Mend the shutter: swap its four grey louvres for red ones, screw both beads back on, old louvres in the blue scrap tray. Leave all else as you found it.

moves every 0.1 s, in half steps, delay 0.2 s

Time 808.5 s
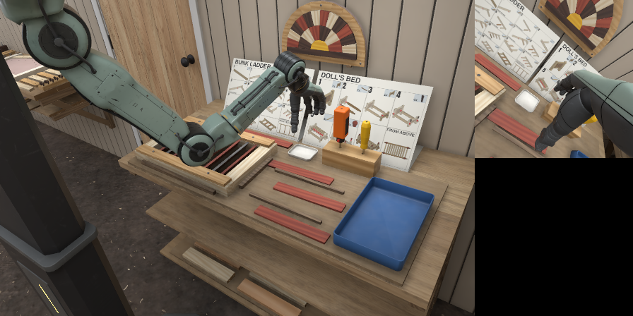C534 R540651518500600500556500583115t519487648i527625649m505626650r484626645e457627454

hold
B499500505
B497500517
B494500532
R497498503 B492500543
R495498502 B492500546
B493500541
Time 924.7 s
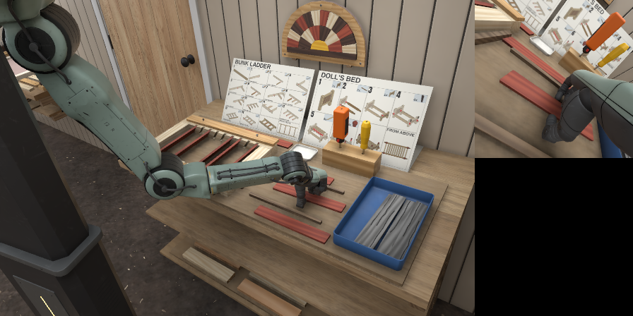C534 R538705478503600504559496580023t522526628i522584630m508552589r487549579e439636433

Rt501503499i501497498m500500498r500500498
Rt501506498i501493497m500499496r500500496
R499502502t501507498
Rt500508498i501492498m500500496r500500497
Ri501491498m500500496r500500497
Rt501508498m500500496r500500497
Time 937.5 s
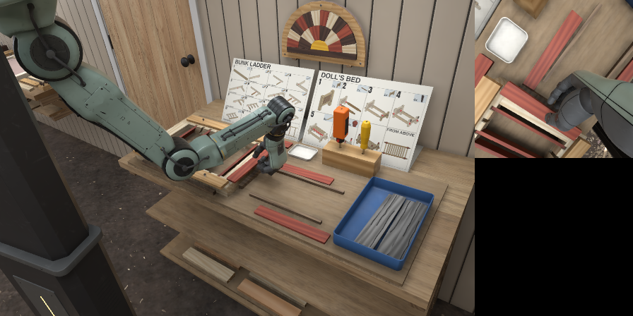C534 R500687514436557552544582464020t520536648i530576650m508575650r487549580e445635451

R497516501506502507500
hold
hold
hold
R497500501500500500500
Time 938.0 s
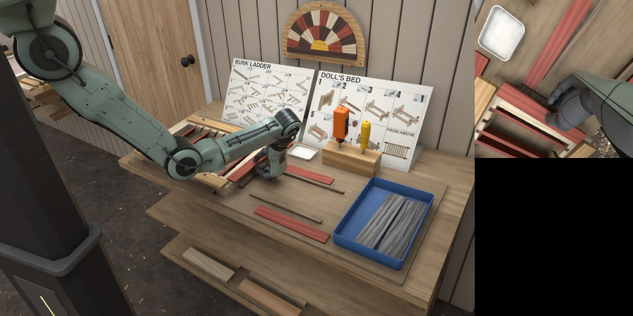C534 R499692514433548556537587469020t520536648i530576650m508575650r487549580e447634450

R490500509
R483500514t500501500i500499500m500499500
R483496514t500502500r500500499
R484492511t500506499i500498499m500497499r500500497
R491494505t500502500i500498500m500498500r500499500
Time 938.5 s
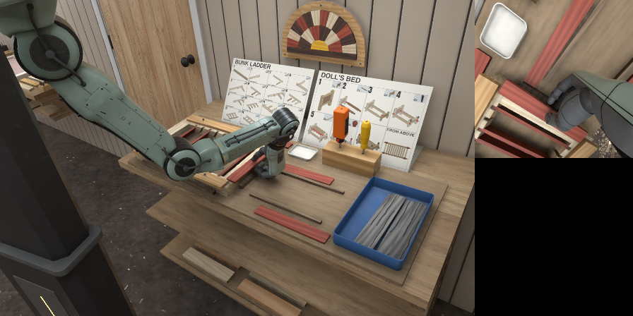C534 R498692515433549556537587469020t520536648i530576650m508575650r487549580e446635450

R497498501t500503500i500496500m500496500r500500501
Rt500502501
Rt500503500i500496500m500494499
Rt499504500i500496500m500494499
Rt499504500i500496500m500493499
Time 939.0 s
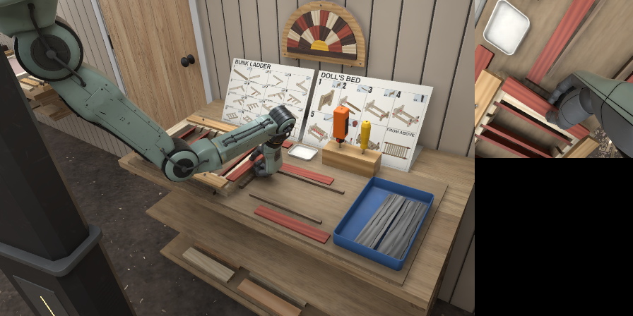C534 R496691517433549556537587468013t520541648i531572650m508574650r487548580e444636450

Rt500504500i500499500
R498498506502500501500t500499500m500492499
R496498505m499492499
R496500505i500500499m499491498
Rt500501500i500499500m499495498
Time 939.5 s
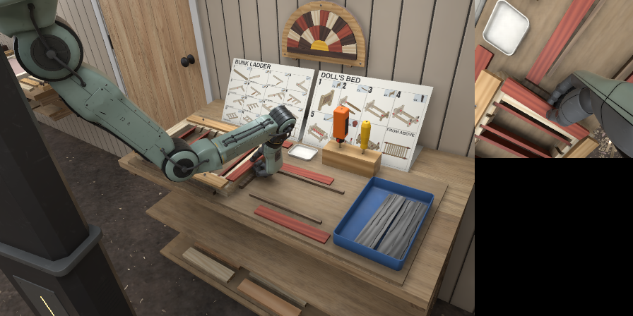C534 R496690517433549556537587468008t519544649i531570650m509572652r487549580e444635450

Rt500506499i500497500m500494497r500500499
Rt501509498i499495499m500493496r500500496
R497494503
R499476502i499495498m499493497r500500496
R497460503500500500500t501507498r500500497
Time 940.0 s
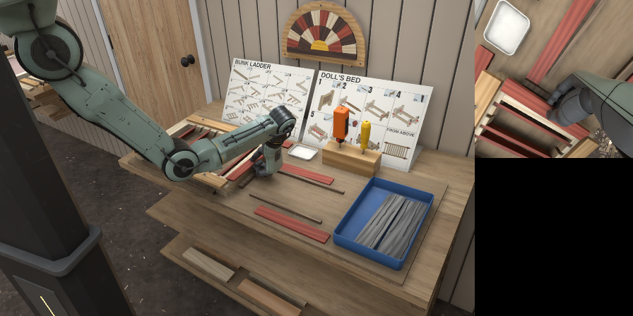C534 R496691517433549556537587469006t519545649i531569650m509570651r487549578e444635450

R480458515495500496500t501508498r500500497
R457468534493500491500m500496499r500501497
R431480555488498486500
R411488570486498483500t500509497r500501497
R406490577485498480500
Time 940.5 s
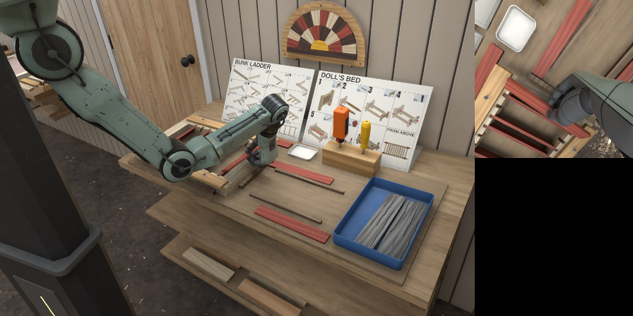C534 R491682521435553555541585466004t520544649i531568650m508567650r487549573e441637451

R404492576484498482500r500501497
R404490576484498482500
R404492576485498480500
R406492577485498480500r500501499
R404492576486498483500
